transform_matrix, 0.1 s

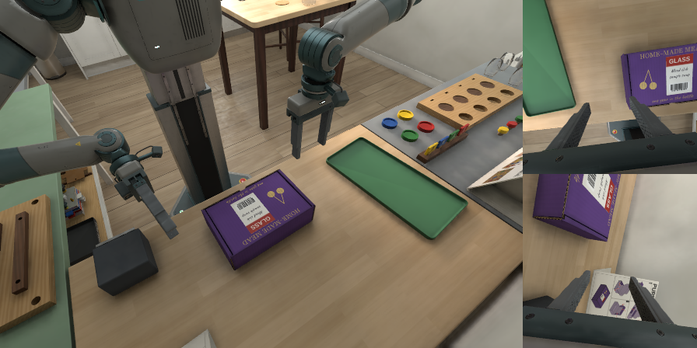R 499 -235 155, 89 15 -42, 42 7 91, 80. L 491 176 193, 0 0 -100, 2 -100 0, 80. Base. Camera 877 -192 674, -58 32 -75, 53 85 -5
right matrix: -0.167 0.418 0.893 0.499 0.986 0.068 0.152 -0.235 0.003 0.906 -0.424 0.155; gripper: 0.080
left matrix: 1.000 0.020 0.000 0.491 0.020 -1.000 0.003 0.176 0.001 -0.003 -1.000 0.193; gripper: 0.080
base: 0.000 0.000 0.000

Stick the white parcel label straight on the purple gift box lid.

done
